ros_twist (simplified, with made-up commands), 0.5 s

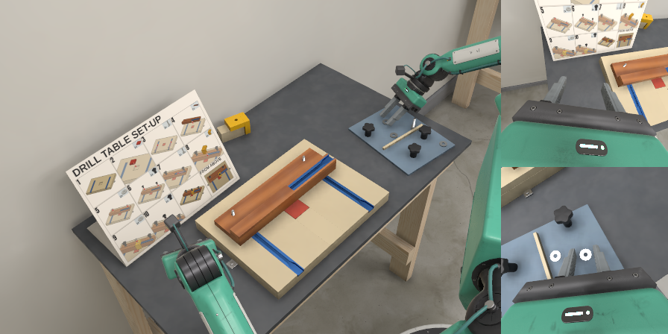R 410 -591 848, 51 43 -74, 64 -77 0, 34. L 719 184 1019, 53 -52 -67, -71 -70 -2, 70. Base. Camera 251 758 2013, 31 -62 -72, -93 -37 -7

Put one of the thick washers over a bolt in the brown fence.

right_twist: {linear: {x: 0.002, y: 0.000, z: -0.003}, angular: {x: 0.00, y: 0.00, z: 0.00}}
right_gripper: {position: 0.000}
left_twist: {linear: {x: 0.000, y: 0.000, z: 0.000}, angular: {x: 0.00, y: 0.00, z: 0.00}}
left_gripper: {position: 0.070}
cmd_vel: {linear: {x: 0.000, y: 0.000}, angular: {z: 0.000}}
